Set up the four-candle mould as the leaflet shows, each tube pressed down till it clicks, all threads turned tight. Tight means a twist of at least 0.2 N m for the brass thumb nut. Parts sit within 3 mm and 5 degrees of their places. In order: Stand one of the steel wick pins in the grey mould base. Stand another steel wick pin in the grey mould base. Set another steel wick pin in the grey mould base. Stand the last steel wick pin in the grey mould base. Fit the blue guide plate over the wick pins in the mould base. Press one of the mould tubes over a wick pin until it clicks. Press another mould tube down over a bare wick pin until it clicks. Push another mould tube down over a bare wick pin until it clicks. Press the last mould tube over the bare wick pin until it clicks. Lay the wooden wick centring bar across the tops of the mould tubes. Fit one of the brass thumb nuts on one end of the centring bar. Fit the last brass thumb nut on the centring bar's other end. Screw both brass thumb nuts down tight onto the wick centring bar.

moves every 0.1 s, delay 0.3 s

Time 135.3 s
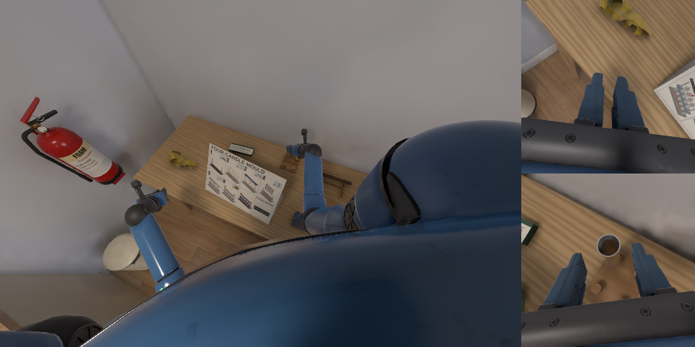C561 R544695405479571567596500530049e547645287 L386679329478571567595500531016e444648224

R498516506
R499511504
R499507502
hold
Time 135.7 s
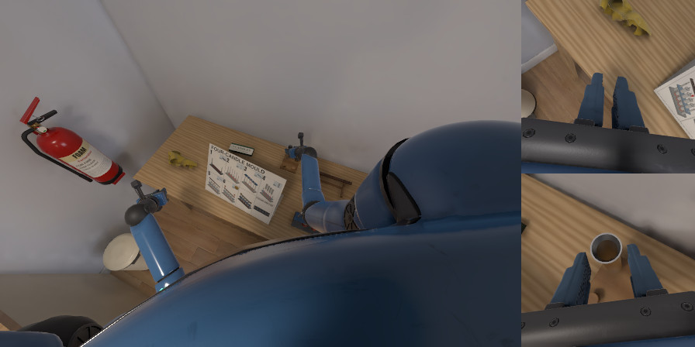C561 R543706409479571567596500530046e548643293 L386679328478571567595500531016e444648224

R500500500
hold
hold
R500500500500499500460
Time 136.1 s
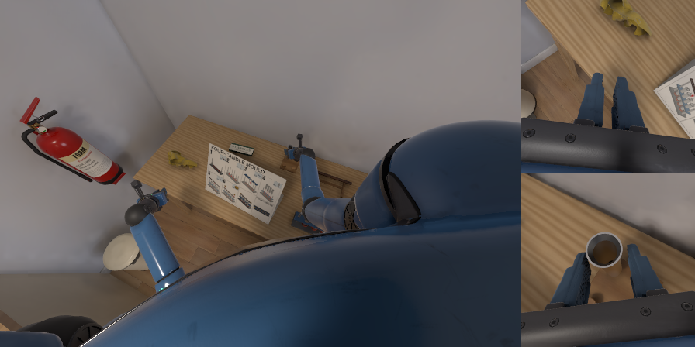C561 R542709411479571567596500529046e548643296 L386679329478571567595500531016e444648224

R500500500500499500460
R500500500500500500460
hold
R500499499500500500460
R500499499500500500473
hold
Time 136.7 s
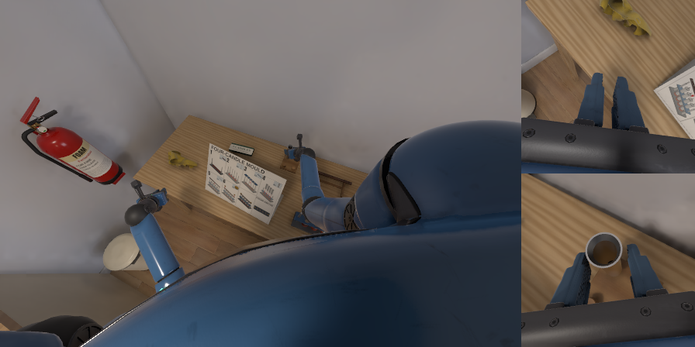C561 R542709411479571567595500530042e548642296 L386679329478571567595500531016e444648224

R500500500
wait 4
R500497500
R500493500
R500487500
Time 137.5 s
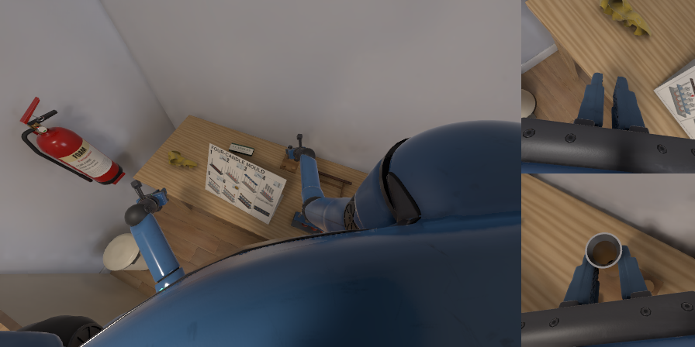C561 R542709411479571567595500530027e548643296 L386679329478571567595500531016e444648224

R500482499
R500477496
R500473493500499500500
R499471485500497500500
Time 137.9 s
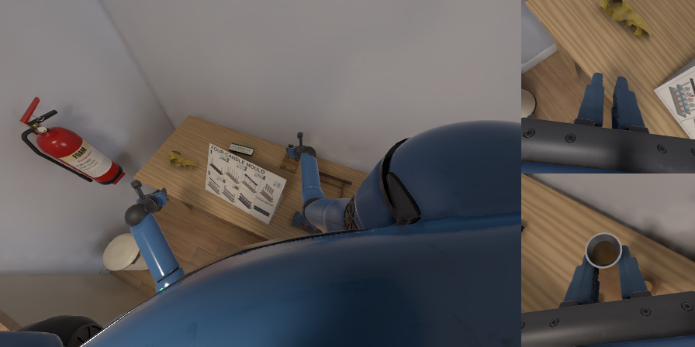C561 R542705410479571567595500530027e548643295 L386679328478571567595500531016e444648224

R499470477500496500500
R499472473500496500500
R499475473500496500500
R499482480500497500500
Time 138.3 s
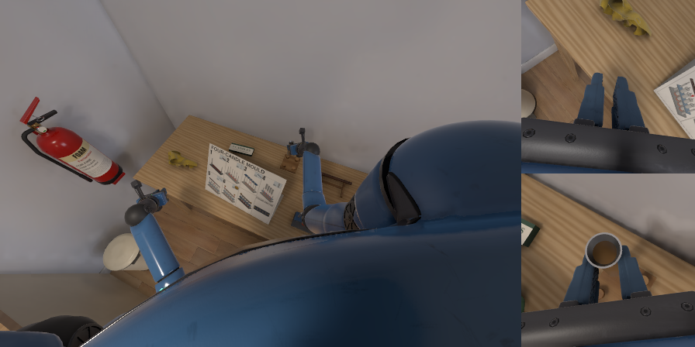C561 R542693405477571567595500533027e547645289 L386679328478571567595500531016e444648224

R499489488500498500500
R499496494
R500499499
hold
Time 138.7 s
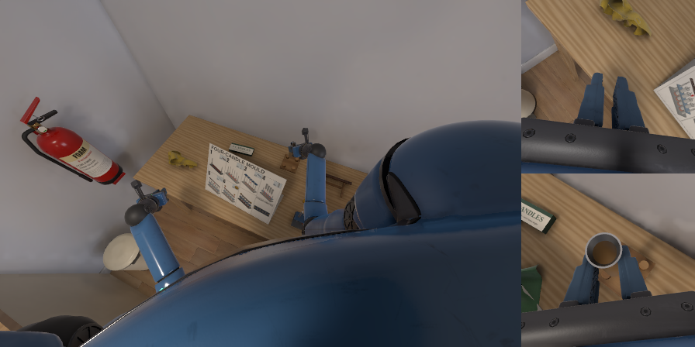C561 R542684396474571566593500537027e547647279 L386679329478571567595500531016e444648225

hold
B500500499
B495503492
B487508479
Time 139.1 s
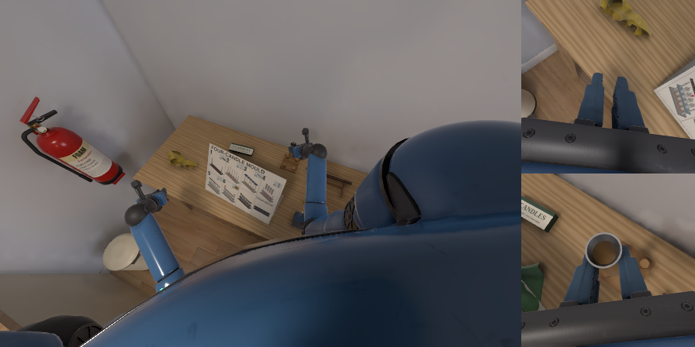C561 R542683395474571565593500538027e546647277 L386679328478571567595500531016e444648224

B477513465
B470518452
B463523442
B459527434
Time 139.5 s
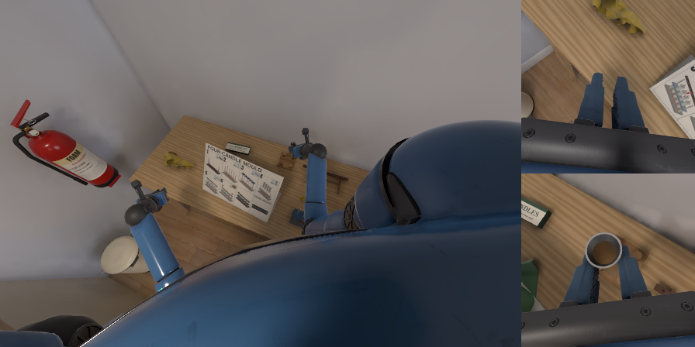C561 R542684394474571565593500538027e546647277 L386680328478571567595500530016e445648223

B457528430
B457528429
B458527431
B462525437
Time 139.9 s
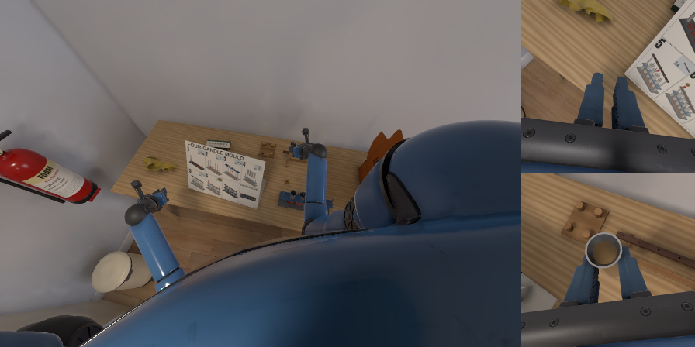C561 R541683395473571565593500538027e545647282 L385679329478571567595500531016e444648226

B467521446
B474516457
B482511471
B491505486
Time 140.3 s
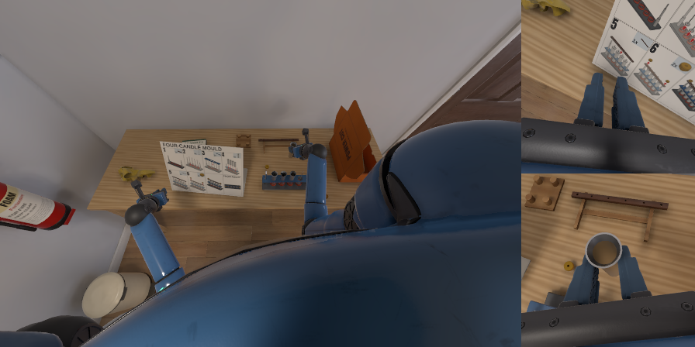C561 R542683395473571565593500538027e545647281 L386679329478571567595500531016e444648226

hold
hold
hold
hold
